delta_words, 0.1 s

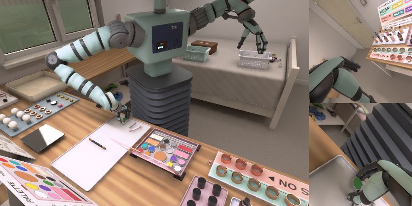R -201 622 826, 0 100 0, 53 0 85, 39, tips 13 13 105, 20 65 106, 5 65 105. L 387 232 762, 0 100 0, -52 0 85, 81, tips 13 10 103, 18 -89 104, 3 -90 105. Base. Camera 642, -2 53 84, 100 4 0

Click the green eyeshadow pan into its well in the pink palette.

R left 3 near 3 tipaway 0 open 1t500500500i500500500m500500500 L right 0 B500500500
